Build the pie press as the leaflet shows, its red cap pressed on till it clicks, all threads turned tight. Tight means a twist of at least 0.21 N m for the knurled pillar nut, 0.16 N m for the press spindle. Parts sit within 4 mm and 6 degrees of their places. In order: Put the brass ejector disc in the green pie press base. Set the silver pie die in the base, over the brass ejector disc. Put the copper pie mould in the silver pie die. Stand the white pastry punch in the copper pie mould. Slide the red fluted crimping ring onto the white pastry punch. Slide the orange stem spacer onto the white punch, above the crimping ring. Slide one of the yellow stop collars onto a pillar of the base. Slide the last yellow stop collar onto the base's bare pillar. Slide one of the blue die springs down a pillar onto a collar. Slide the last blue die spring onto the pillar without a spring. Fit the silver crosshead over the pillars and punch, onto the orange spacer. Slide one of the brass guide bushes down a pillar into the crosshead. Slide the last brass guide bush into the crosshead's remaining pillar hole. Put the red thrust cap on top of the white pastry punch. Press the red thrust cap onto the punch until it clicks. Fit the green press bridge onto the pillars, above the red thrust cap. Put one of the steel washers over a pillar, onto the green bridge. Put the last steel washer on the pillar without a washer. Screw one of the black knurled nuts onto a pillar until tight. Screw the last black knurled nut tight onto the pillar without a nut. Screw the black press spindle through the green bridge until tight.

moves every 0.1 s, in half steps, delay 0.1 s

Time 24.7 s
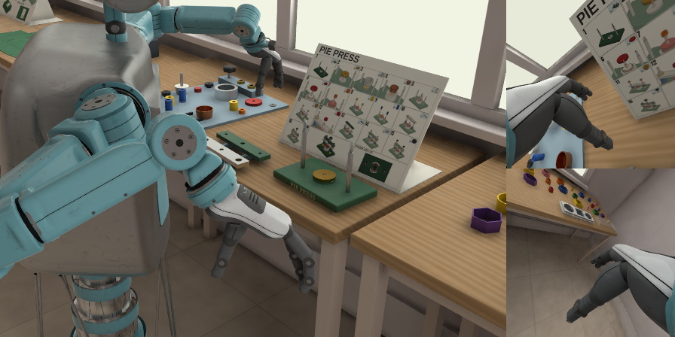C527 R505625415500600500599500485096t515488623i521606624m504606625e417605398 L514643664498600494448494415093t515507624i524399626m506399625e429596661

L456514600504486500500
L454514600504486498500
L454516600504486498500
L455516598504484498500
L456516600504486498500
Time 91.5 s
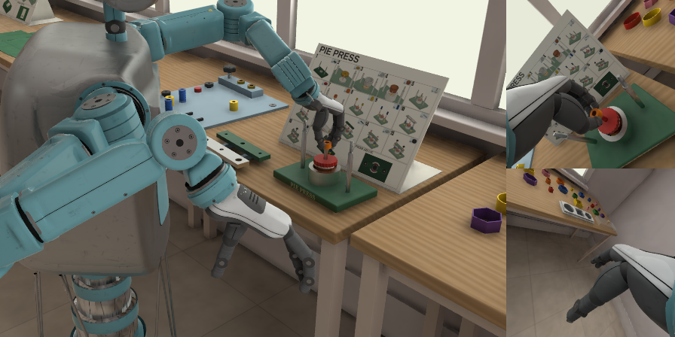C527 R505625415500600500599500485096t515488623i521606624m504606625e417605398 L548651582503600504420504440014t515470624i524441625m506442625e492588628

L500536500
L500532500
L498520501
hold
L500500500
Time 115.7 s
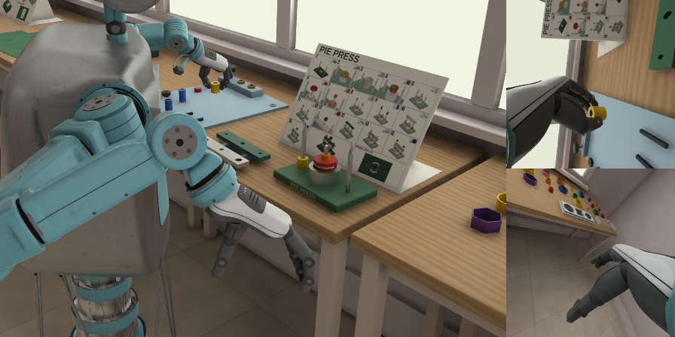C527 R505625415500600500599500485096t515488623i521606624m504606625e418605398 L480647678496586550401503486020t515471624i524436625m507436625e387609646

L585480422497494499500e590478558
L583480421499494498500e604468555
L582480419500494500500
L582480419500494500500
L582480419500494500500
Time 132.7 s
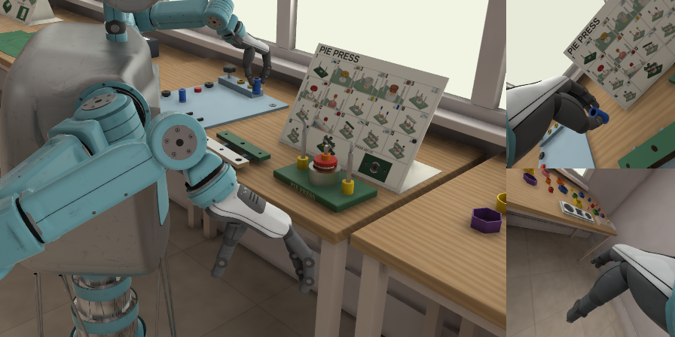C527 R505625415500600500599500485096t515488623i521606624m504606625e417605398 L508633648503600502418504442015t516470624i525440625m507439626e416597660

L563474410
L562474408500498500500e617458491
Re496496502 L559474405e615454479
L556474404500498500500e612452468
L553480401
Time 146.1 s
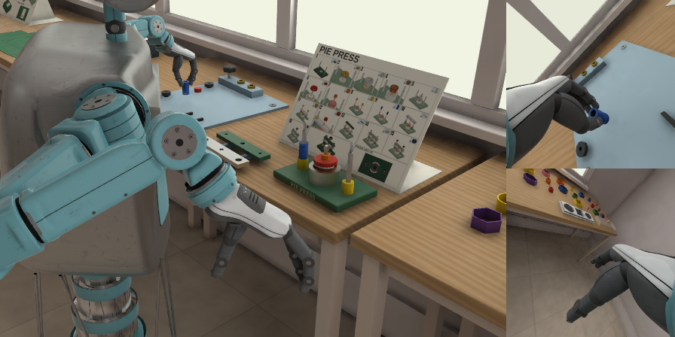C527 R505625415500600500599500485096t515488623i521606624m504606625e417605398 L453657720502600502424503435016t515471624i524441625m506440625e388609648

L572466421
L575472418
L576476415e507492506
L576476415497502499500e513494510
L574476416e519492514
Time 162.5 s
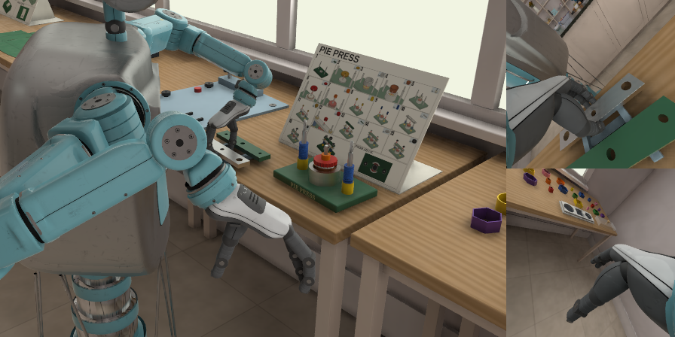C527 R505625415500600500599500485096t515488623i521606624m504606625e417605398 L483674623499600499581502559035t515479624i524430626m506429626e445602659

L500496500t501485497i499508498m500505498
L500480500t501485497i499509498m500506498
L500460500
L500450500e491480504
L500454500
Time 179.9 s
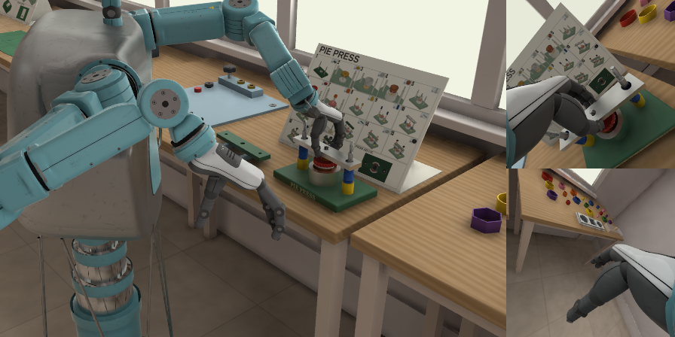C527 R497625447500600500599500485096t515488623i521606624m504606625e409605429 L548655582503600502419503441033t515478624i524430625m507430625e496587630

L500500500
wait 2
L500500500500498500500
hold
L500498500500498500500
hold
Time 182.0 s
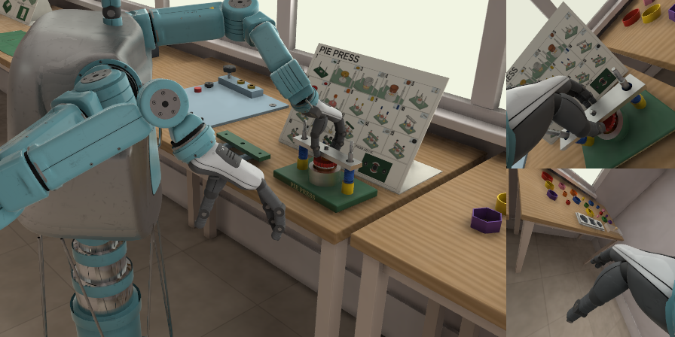C527 R497625447500600500599500485096t515488623i521606624m504606625e409605429 L548654582503600502421504439045t515484625i524424626m507423626e496587629

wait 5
L500498500
L500496500
L500488500
L500478500
L500472500
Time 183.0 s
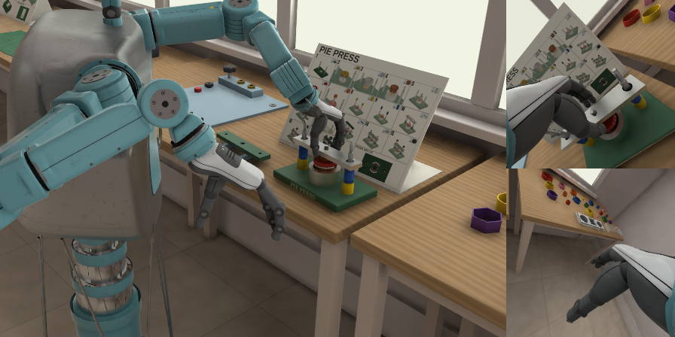C527 R497625447500600500599500485096t515488623i521606624m504606625e409605429 L548653582503600502421504439047t515484625i524423626m507422626e496587630

L500472500
L500480500
L500490500
hold
hold
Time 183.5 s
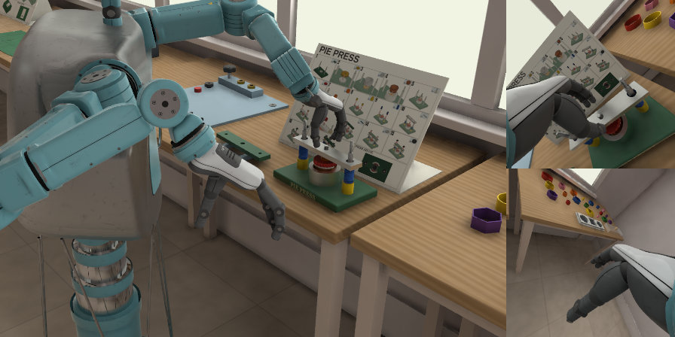C527 R497625447500600500599500485096t515488623i521606624m504606625e409605429 L548648582503600502421504439047t515484625i524423626m507422626e495584630

hold
hold
hold
L500502500
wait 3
Li500498500m500501499
Lt500506501i498491501m499511495
Lt500516501i495481501m498526479
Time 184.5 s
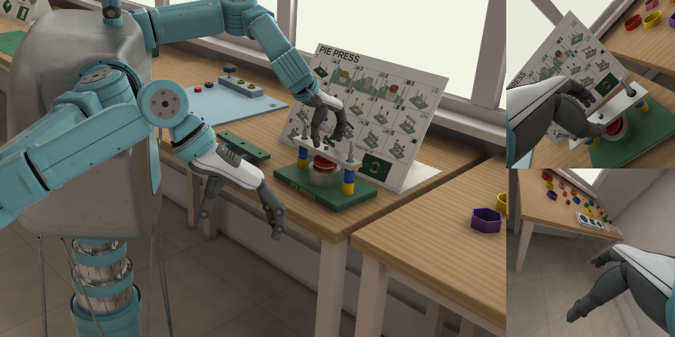C527 R497625447500600500599500485096t515488623i521606624m504606625e409605429 L548648582503600502421504439048t515485625i524422626m507422625e495584630

Lt501524499i495476499m499532460
Lt501522498i494481497m500522460
Li495490497m501510473
Lm501501487
Lm501501494
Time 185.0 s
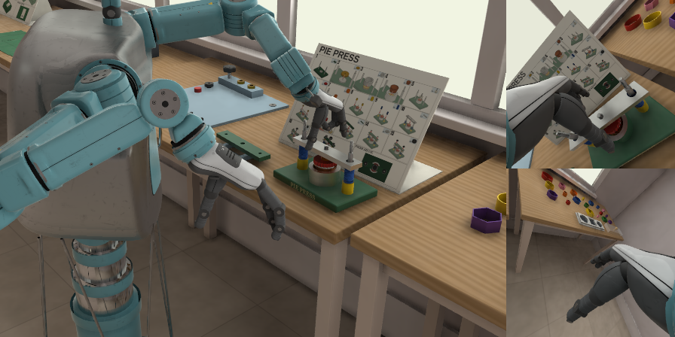C527 R497625447500600500599500485096t515488623i521606624m504606625e409605429 L548648582503600502421504439071t516512623i516395624m506456580e495584630

Lm500500496
L500492500t499492501i500505501
L497474503t499486502i500511502
L487462516500498500500t500485499i500511501e492470516
L470462538500496500500t500487493i500513496
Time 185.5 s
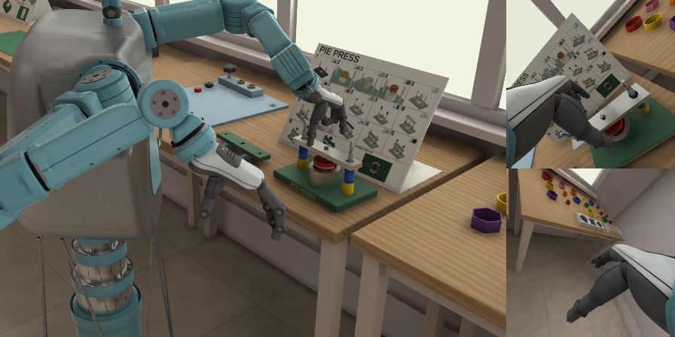C527 R497625447500600500599500485096t515488623i521606624m504606625e409605429 L547643583503600502421504439055t515500624i515404626m506456575e494581632

L456474563500492500500t500489488i500511491
L449486583498490501500t501489484i501512484
L448498596498490501500t501490488i501511486
L451506602500490500500i501510491e453494592
L454512605500488500500i500504496e447496588
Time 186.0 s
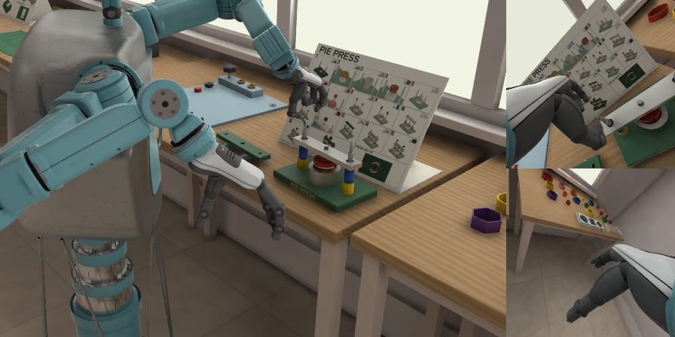C527 R497625447500600500599500485096t515488623i521606624m504606625e409605429 L535640605504600501426504433028t516483607i516424608m506456575e486578653

L457512606498488501500t500496499i500503499e441502584
L458514605498486501500t500497499m500500499
L463514606500486500500t500498500
L464514607500486500500i500502500
L466512607498488501500t500497500i500504499m500500498e416516571
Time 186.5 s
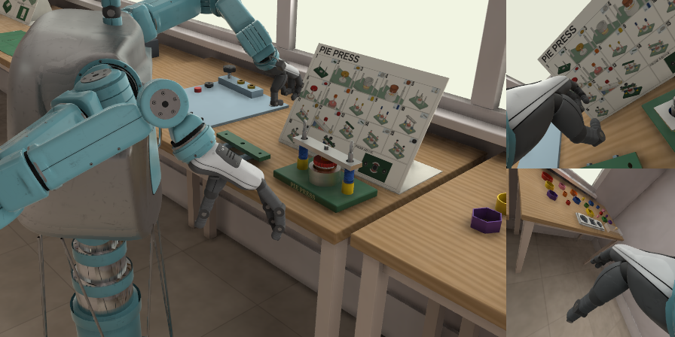C527 R497625447500600500599500485096t515488623i521606624m504606625e409605429 L525643630504600500434503425023t516479606i516427607m506456574e472579671

L466512609497488499500t500501500i500501500m501500500e414516559
L466512609499486498500t501500500i500499500m500500501
L468512608499486498500
L468514608499486498500
L469514610500486500500
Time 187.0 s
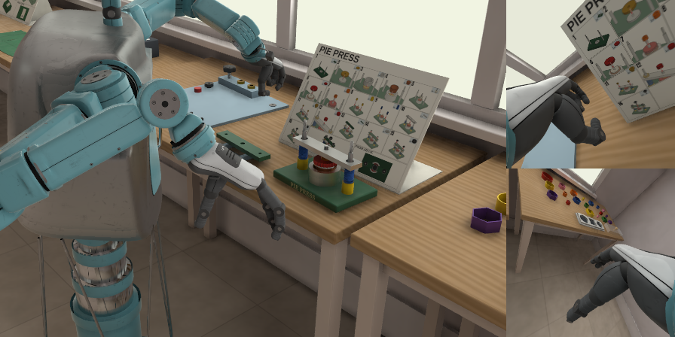C527 R497625447500600500599500485096t515488623i521606624m504606625e410605429 L516647662506600499444502417022t517479606i517427607m506456574e444587689

L471514609500486500500
L471512609499486498500
L471512609499486498500
L473512608499486498500
L473514610499486498500
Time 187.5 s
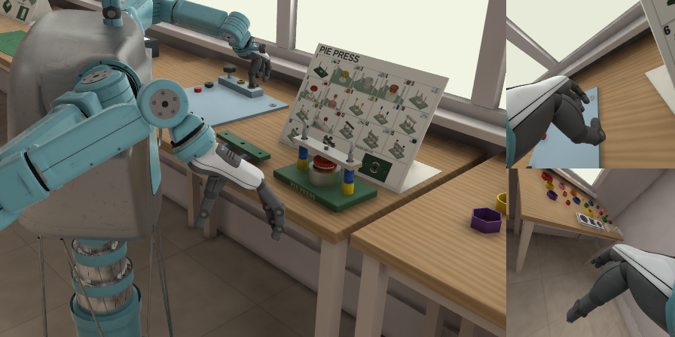C527 R497625447500600500599500485096t515488623i521606624m504606625e410605429 L508651691506600498455501411022t517479606i517427607m506456574e425594693

L473512610499486498500
L473512610499486498500
L473512610499488498500
L473514610499488498500
L475514609499488498500
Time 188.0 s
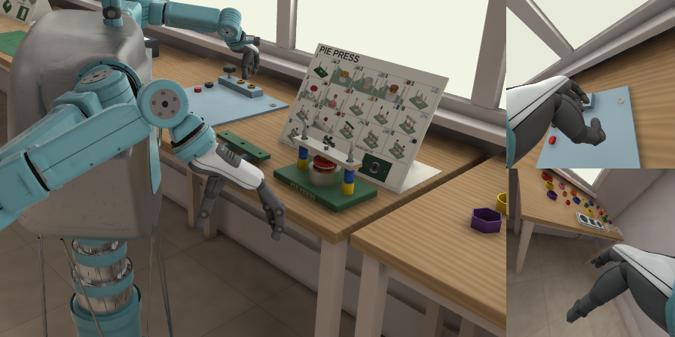C527 R497625447500600500599500485096t515488623i521606624m504606625e410605429 L502654720508600497466500406022t517479606i517427607m506456574e416597693

L475512609501488497500
L475514609501488497500
L475520609501488497500
L477528602499490498500
L480536590500492500500e545494504
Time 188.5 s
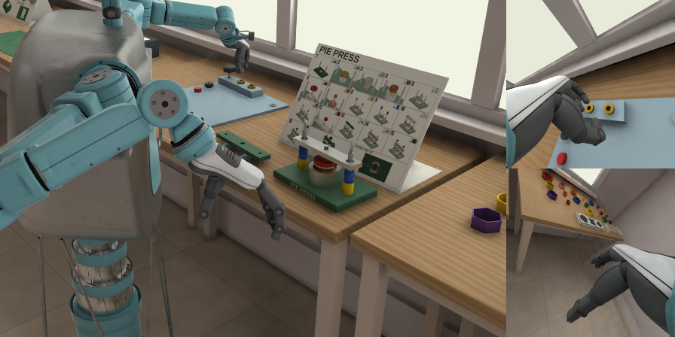C527 R497625447500600500599500485096t515488623i521606624m504606625e410605429 L495659749510600497476500403022t517479606i517427607m506456574e420597693

L487540568502494499500
L493538542502496499500
L496532517
L502514504
hold
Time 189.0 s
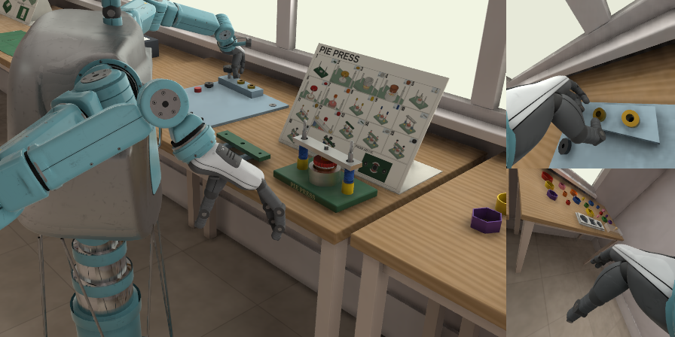C527 R497625447500600500599500485096t515488623i521606624m504606625e409605429 L493667759510599498479500402022t517479606i517427607m506456574e428597693

hold
hold
L503514501499498498500
L504526500
L504530500
L502526499
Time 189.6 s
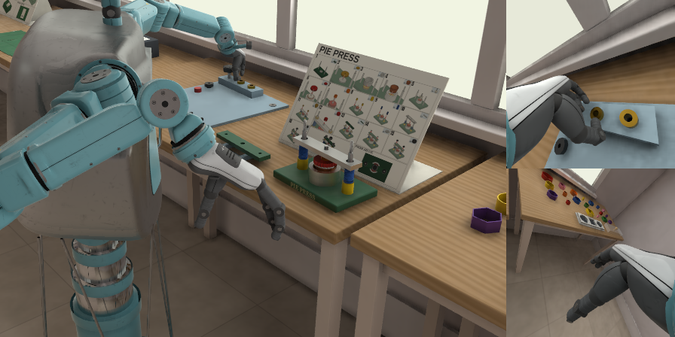C527 R497625447500600500599500485096t515488623i521606624m504606625e409605429 L494671759511599498479500402022t517479606i517427607m506456574e430598692

L502516499
hold
hold
L498500501
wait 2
Lt500495500i500505501
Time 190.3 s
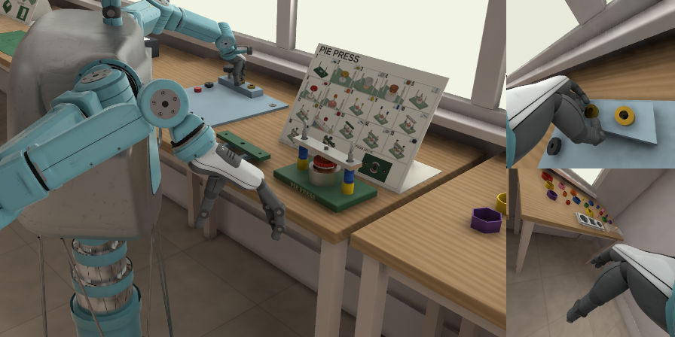C527 R497625447500600500599500485096t515488623i521606624m504606625e409605429 L494673759511599498480500402022t517479606i517427607m506456574e431599692

hold
hold
Li501505500
Li501506500
Lt500498500i500503500
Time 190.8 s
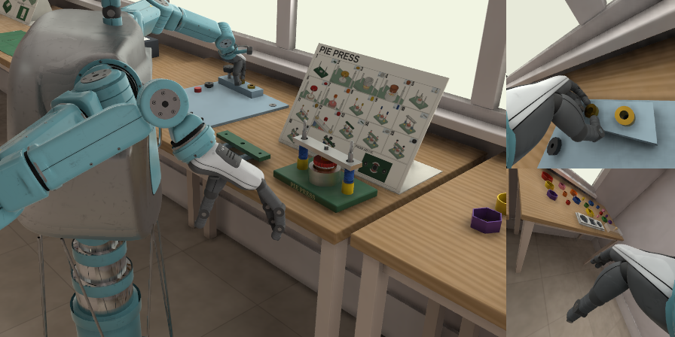C527 R497625447500600500599500485096t515488623i521606624m504606625e409605429 L494673759511599498480500402014t517474607i518434608m506456574e431599692

Lt500501499i500501499
Lt500498499i500503498m500500498
Lt500496498i501506497m500500497
Lt500495498
L502490499t501493498i501507498m500500497
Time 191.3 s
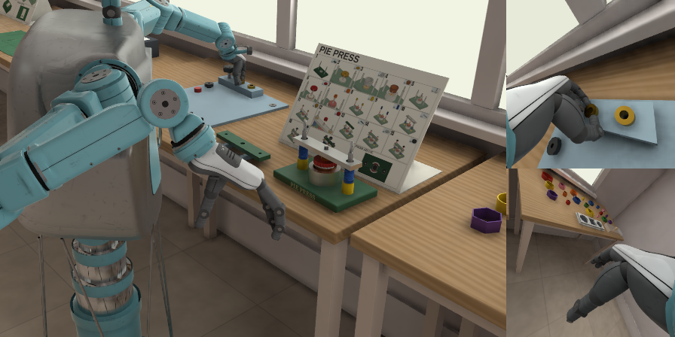C527 R497625447500600500599500485096t515488623i521606624m504606625e409605429 L494673759511599498480500402012t517473606i518436607m506456572e431599692

L501470497m500500497
L506446487502502499500m500500497
L514428471500504500500i501508497m500500497
L523424450500506500500m500500497
L532434429500508500500
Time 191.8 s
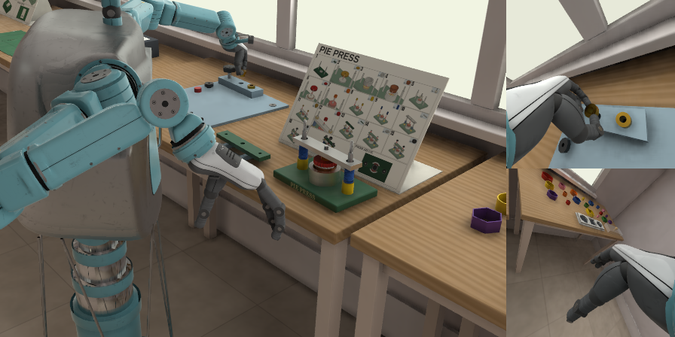C527 R497625447500600500599500485096t515488623i521606624m504606625e409605429 L496661755511599498478500402012t518472607i517436608m506456568e426596693

L538448413500510500500t500494497m500500497
L543462403500512500500
L543474398498512501500m501500497
L540480397498512501500
L540482397498514501500
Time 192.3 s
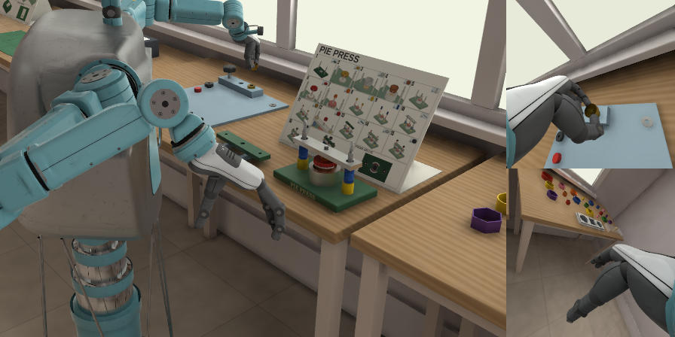C527 R497625447500600500599500485096t515488623i521606624m504606625e409605429 L506650730511599497469501405011t518472607i517435608m506456564e421595693

L540484395500516500500m500499499
L538484396500516500500
L535482395498514501500
L535482395498514501500
L535484395498516501500
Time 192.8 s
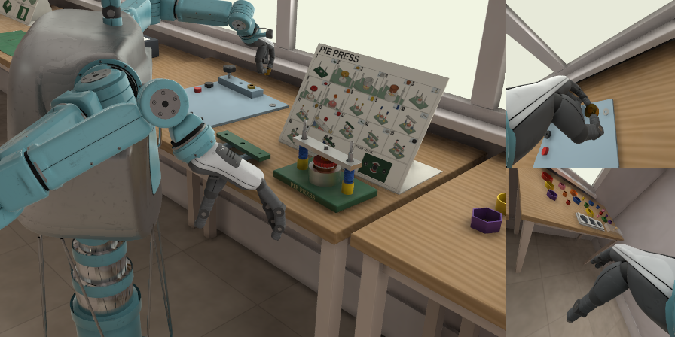C527 R497625447500600500599500485096t515488623i521606624m504606625e409605429 L516645703510599496457501410012t518472607i517435608m507455563e426594693

L533484394498516501500
L530482393500516500500
L528482394500516500500
L528482394500516500500
L528484394499516503500
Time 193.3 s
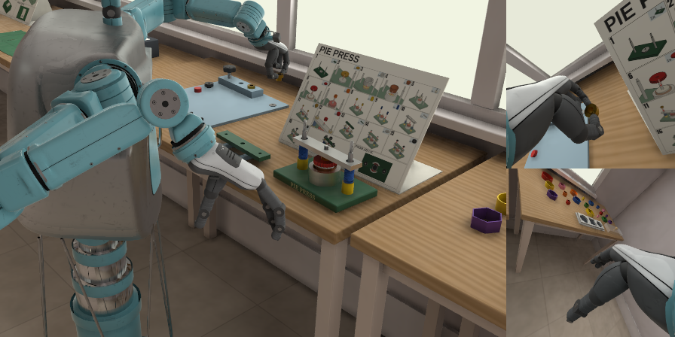C527 R497625447500600500599500485096t515488623i521606624m504606625e409605429 L524641675510599495444501417012t518472607i517435608m507455563e438592691

L526482393498516501500
L523482391500514500500
L521482392500514500500
L521484392500514500500
L521482392498514501500
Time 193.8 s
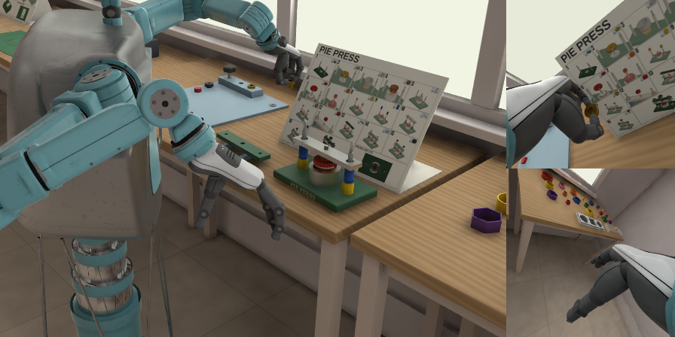C527 R497625447500600500599500485096t515488623i521606624m504606625e409605429 L530636643508599494433501426012t518472607i517435608m507455563e460588682

L519482391498514501500
L519482391500514500500
L516486390500514500500
L514490391500514500500
L512500396500512500500
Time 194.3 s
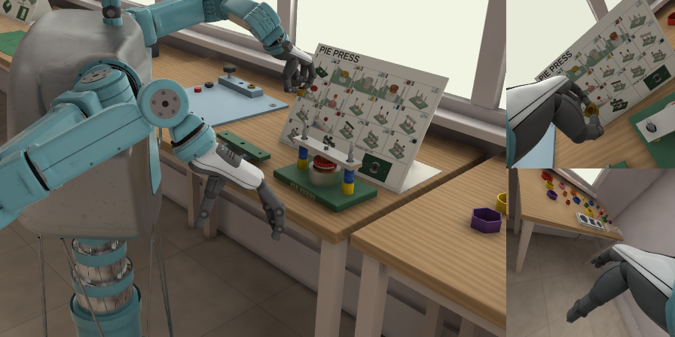C527 R497625447500600500599500485096t515488623i521606624m504606625e409605429 L534632617507599493425500434012t518472607i517435608m507455563e475586670

L510510407500510500500
L508520430
L505528459497504499500e509422459
L501526482e498414473
hold
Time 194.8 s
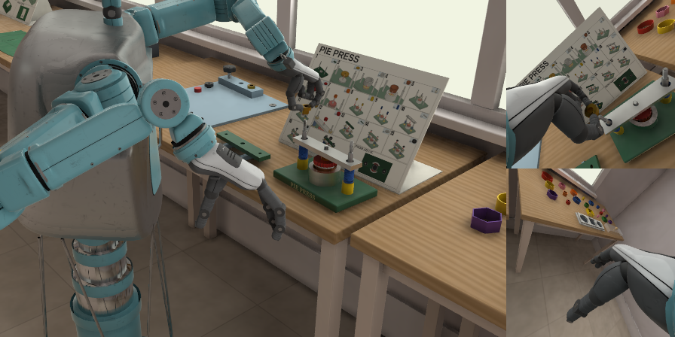C527 R497625447500600500599500485096t515488623i521606624m504606625e409605429 L536637598507599492420501440012t518472607i517435608m507455563e486581655

L498504501t499494497i502509496
L502500504500500500500
hold
hold
L500502500
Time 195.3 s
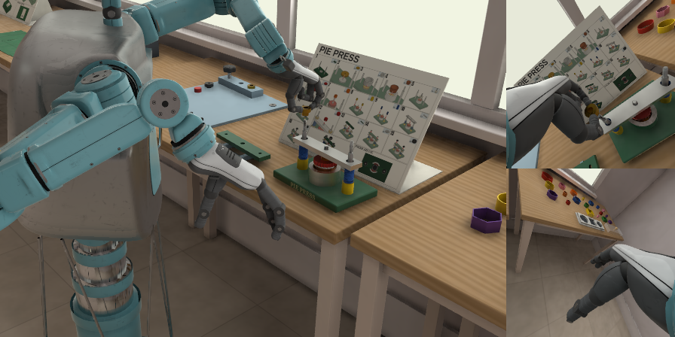C527 R497625447500600500599500485096t515488623i521606624m504606625e410605429 L536637598507599492420500440012t517472607i518435608m507455563e485576654

L500506500
L500508500
L500510500
L500512500
L500512500
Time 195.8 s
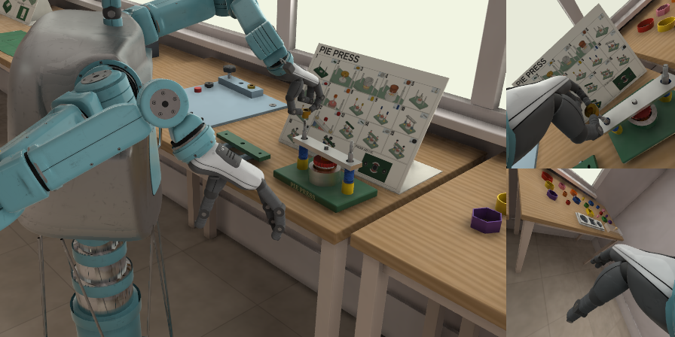C527 R497625447500600500599500485096t515488623i521606624m504606625e410605429 L536640598507599492420500440012t517472607i518435608m507455563e485578654

L500512500
L500512500
L500512500
L500510500
L500510500
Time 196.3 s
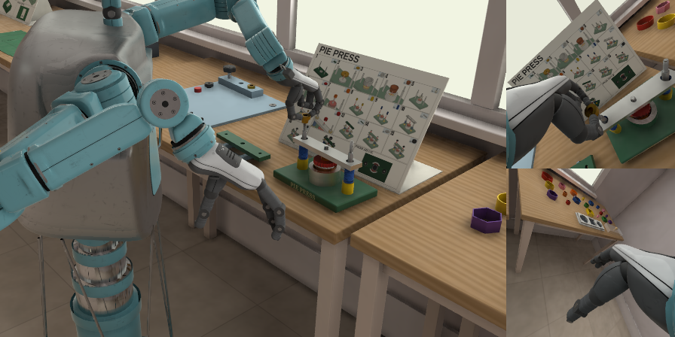C527 R497625447500600500599500485096t515488623i521606624m504606625e410605429 L536643598507599492420500440012t517472607i518435608m507455563e486579654

L500512500
L500512500
L500512500
L500512500
L500512500
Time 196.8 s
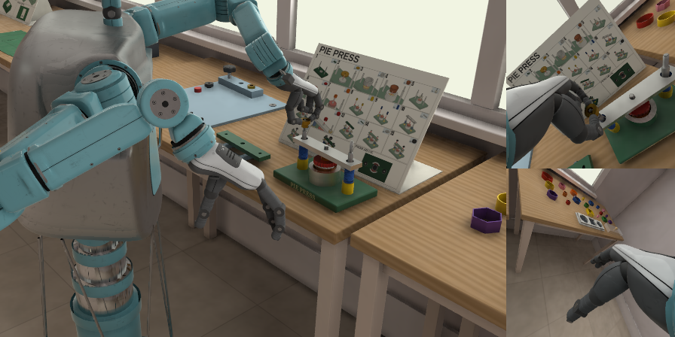C527 R497625447500600500599500485096t515488623i521606624m504606625e410605429 L536646598507599492420500440012t517472607i518435608m507455563e486581653

L500512500
L500512500
L500510500
L500510500
L500512500
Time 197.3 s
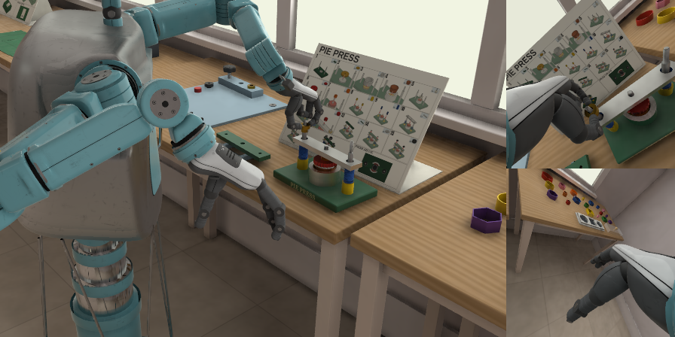C527 R497625447500600500599500485096t515488623i521606624m504606625e410605429 L536649598507599492420500440012t517472607i518435608m507455563e487583653

L500512500
L500512500
L500512500
L500512500
L500510500e501498497
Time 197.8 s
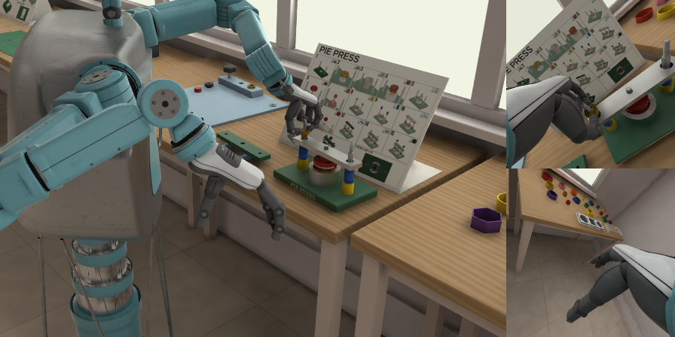C527 R497625447500600500599500485096t515488623i521606624m504606625e410605429 L536652598507599492420500440012t517472607i518435608m507455563e487585653

L500512500
L500510500
L501512502
L501512502
L500510500
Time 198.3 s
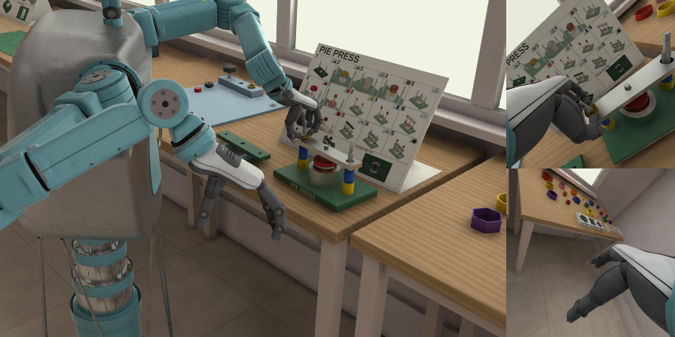C527 R497625447500600500599500485096t515488623i521606624m504606625e410605429 L536655598507599492420500440012t517472607i518435608m507455563e488586652

L500504500
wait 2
Lt500497499i500505498
Lt500499500i500501500
Lt500501500i500499500
Lt500502500i500498500
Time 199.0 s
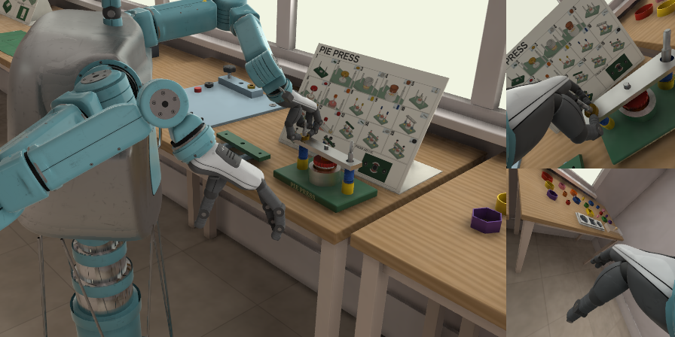C527 R497625447500600500599500485096t515488623i521606624m504606625e410605429 L536656598507599492420500440012t517472607i518435609m507455563e488586652

Lt500503500i500498500
Lt500503500i500497500
Lt499508501i499492499m500501504
Lt499507500i498491499m500502507
Lm500501509
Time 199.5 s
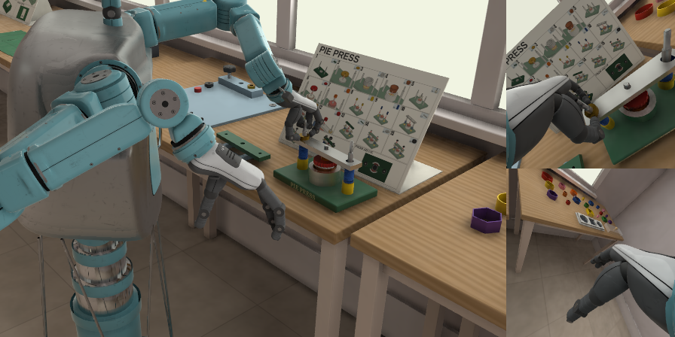C527 R497625447500600500599500485096t515488623i521606624m504606625e410605429 L536656598507599492420500440023t516480607i517427608m507456566e488586652

Lt500502499i499499500
Lt500499499i500502500m499499505
Lt500498500
L500498500t500498500
L500496500m500500501
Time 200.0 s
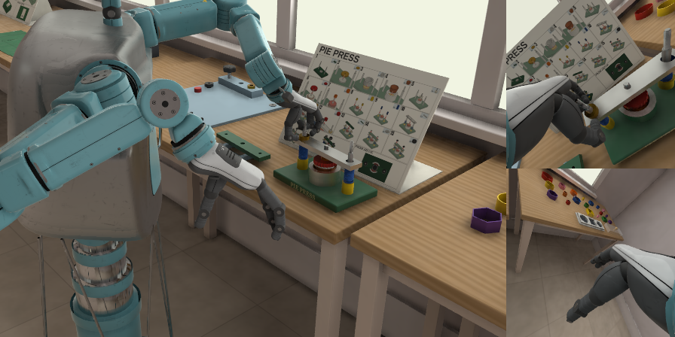C527 R497625447500600500599500485096t515488623i521606624m504606625e410605429 L536656598507599492420500440024t516480606i516427608m506456574e488586652

L500486500
L500470500
L501446502
L500422504e486456508
L496414512e480452515
